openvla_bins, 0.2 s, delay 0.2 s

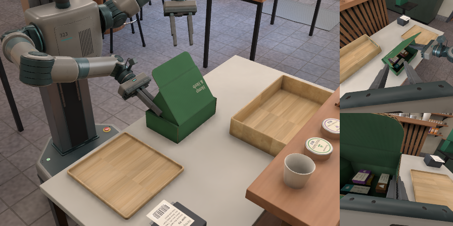R -38 -7 1368, 69 69 -21, -64 46 -61, 2. L 53 -282 1456, 9 99 -9, -99 8 -15, 54. Base. Camera 927, -1 -80 -61

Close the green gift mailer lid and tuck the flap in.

128 128 128 128 128 128 0 129 135 106 132 147 147 119 128 128 128
